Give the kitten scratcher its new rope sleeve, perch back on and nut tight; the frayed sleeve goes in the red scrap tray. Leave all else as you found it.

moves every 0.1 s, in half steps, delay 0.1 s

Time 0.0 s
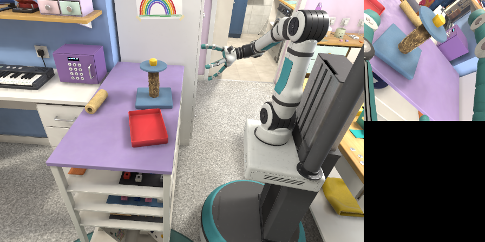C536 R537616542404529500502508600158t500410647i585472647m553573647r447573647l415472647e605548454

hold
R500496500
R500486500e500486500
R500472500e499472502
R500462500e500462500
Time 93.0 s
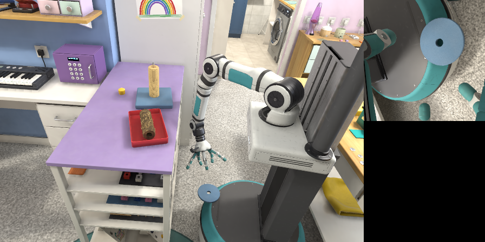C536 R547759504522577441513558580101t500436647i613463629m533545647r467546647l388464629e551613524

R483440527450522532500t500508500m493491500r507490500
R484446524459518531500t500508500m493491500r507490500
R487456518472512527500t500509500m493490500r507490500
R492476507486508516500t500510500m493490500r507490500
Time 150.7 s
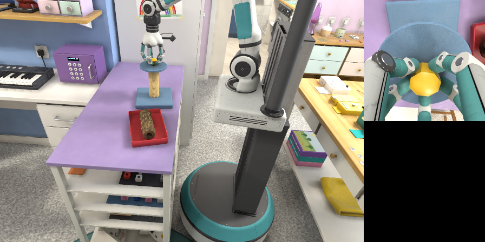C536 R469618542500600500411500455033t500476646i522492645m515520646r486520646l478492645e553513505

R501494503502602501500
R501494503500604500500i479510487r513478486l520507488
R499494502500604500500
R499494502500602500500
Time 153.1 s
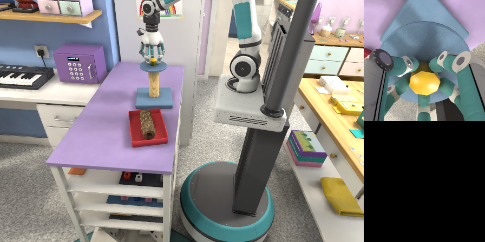C536 R468618542500600500599500488038t500474646i524492645m515523646r483522647l476491646e553513505

R502498501499426502500t500494501i506498501m504504500r497505499l493499500
R502500501500406500500i505498501m503503501r497505500l494499501
R504500500500400500500i504499501r499502501l497499501
R504498500500398500500
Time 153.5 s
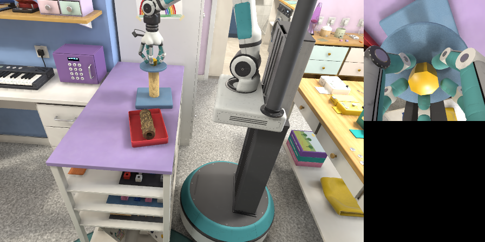C536 R468618542500600500594500535048t500468646i529490646m519526646r481526646l470490646e553513505

R502498501500398500500
R502498501500398500500
R502498501500398500500
R502498501500398500500
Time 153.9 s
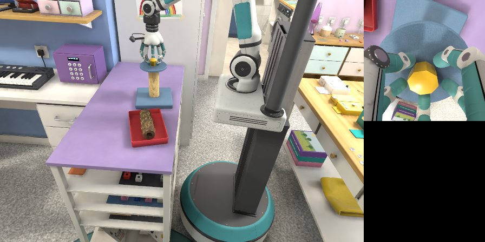C536 R468618542500600500542500591049t500468646i531490646m519526646r480527647l469490646e553513505

R502500501500400500500
R502500501500400500500
R504498502498398499500
R504498500498398499500
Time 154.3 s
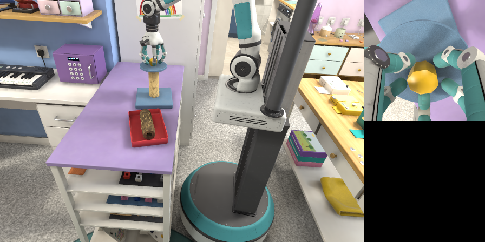C536 R468618542500600501466499594049t500468646i531490646m519526646r481526647l469490646e553513505

R502498501499400502500
R502498501499398502500
R502498501500398500500
R502498501500400500500
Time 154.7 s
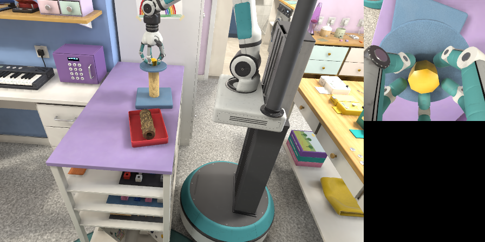C536 R468618542500600500410500543049t500468646i531490646m519526646r481526647l469490646e554513505

R502498501500400500500
R504498502500398500500
R503498499500398500500
R503498499500398500500
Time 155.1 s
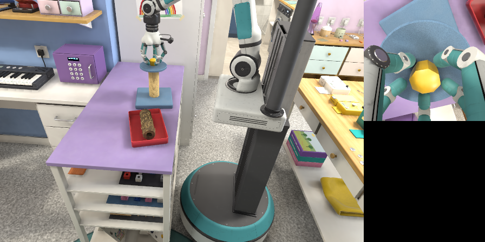C536 R468618542500600500406500467049t500468646i531490646m519526646r481526647l469490646e553513505

R502498501500398500500
R502500501499400502500
R502500501499400502500
R504498502500398500500
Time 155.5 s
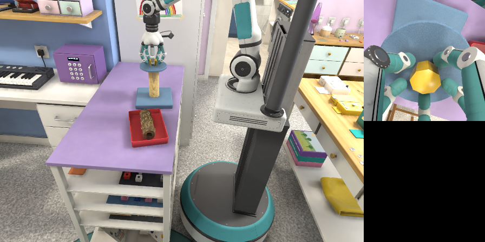C536 R468618542500600500456500410049t500468646i531490646m519526646r481526647l469490646e553513505

R504498502500398500500t500503500i498501500m498497500r502497500l503501500
R502498501500398500500t500506500i494502500m496495500r503496500l506502500
R502498501500418500500t500509500i491503500m497496500r503496500l509503500
R503498499499460502500t500504500i496501500m497496500r503496500l505502500
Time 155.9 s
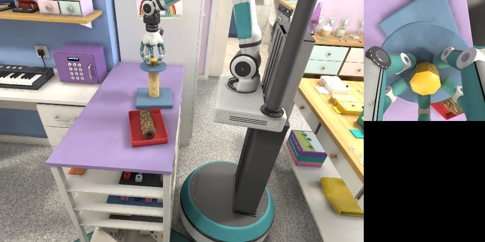C536 R468618542500600500532500405044t500470646i529491646m518524647r482525647l471490647e553513505

R503498499499490502500t500504500i496501500m497496500r503496500l505502500
Rt500502499i497501499m498497499r502497499l503501499
Rt500509496i487504494m493490494r508490494l512504494
R502498501500520500500t500514493i482506490m489485490r512485490l518506490
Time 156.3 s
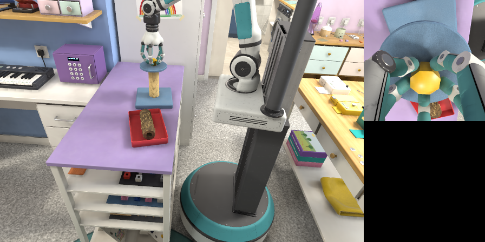C536 R468618542500600500549500413036t500475647i524492647m515522647r484522647l477492647e553513505

R502498501500562500500
R502498501500592500500
R504496502500602500500t500514493i481508489m488484489r511483489l519504489
R502496501500604500500t500516491i478509487m485481487r513480487l522505487
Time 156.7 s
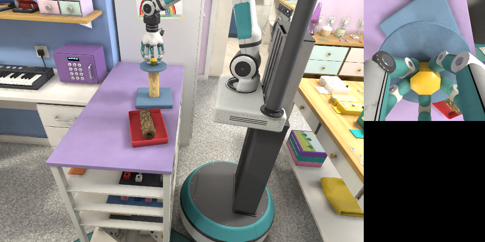C536 R468618542500600500510500400034t500476646i523491646m515520646r485521646l478494646e553513505

R502496501500602500500t500518491i477510486m485480486r514479486l524506486
R502496501500602500500
R502496501500604500500l523505486
R500496500500604500500
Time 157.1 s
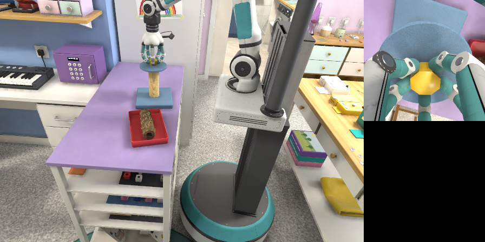C536 R469618542500600500436500423033t500477646i522492646m515520646r485521646l478493645e553513505

R500496500500602500500
R500496500500602500500
R500496500500604500500
R499496502500604500500
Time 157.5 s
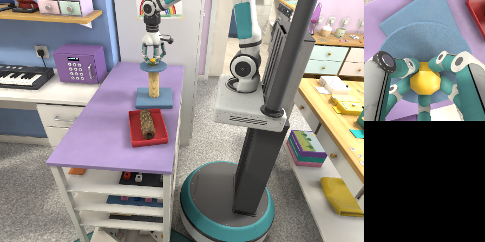C536 R469618542500600500400500491033t500476646i522491646m515520646r485520646l478493645e553513505

R499496502500602500500
R499496502502602501500
R499496502502604501500t500518489i477511485m484481486l524504486
R499496502499604502500
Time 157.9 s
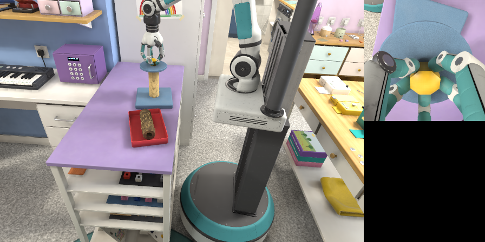C536 R469618542500600500423500564033t500476646i522491646m515519646r485520646l478493645e553513505

R498496504499604502500
R498496504502604501500
R498494504502592501500t500518490i478513485m484482486r513479486l524503486
R498494504500572500500
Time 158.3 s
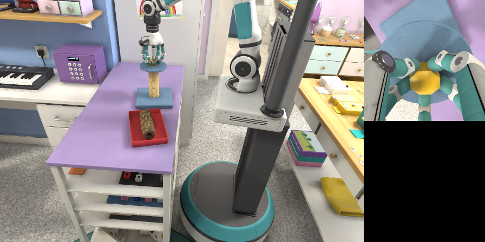C536 R469618542500600500492500600032t500477645i522490645m516518646r486521646l478494645e553513505

R500494504500560500500t500517491i479517486m481485486r510477486l525498486
R500494504500558500500i480518486m479486487r508477487l526496486
R500494504501556503500i480520486l527494486
R500494504501556503500
